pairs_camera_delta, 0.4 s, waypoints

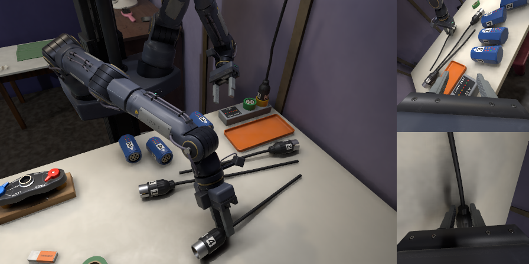R 65 236 662, 27 94 21, 50 5 -87, 31. L 92 -127 973, -5 93 -36, -70 23 68, 62. Camera 646, 1 -74 -67

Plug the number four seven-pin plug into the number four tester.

R: position x=-1 y=-3 z=-1 rotation rx=+0.2 ry=+0.1 rz=-0.2 grip=-31 | L: position x=+0 y=+0 z=+0
